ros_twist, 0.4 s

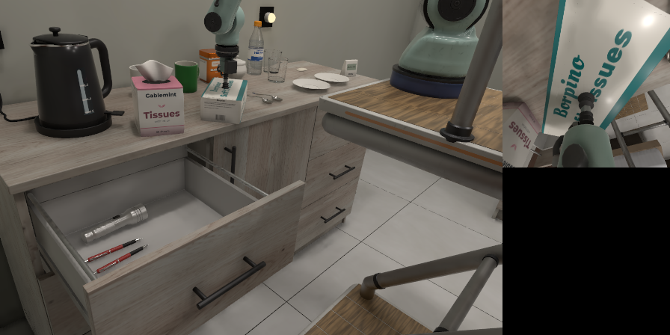R 774 126 293, 0 0 -100, -26 -96 0, 0. Camera -45 849 602, 61 -64 -47, -70 -71 7

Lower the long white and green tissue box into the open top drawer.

twist: {linear: {x: -0.005, y: 0.002, z: 0.039}, angular: {x: 0.00, y: 0.00, z: 0.00}}
gripper: {position: 0.000}
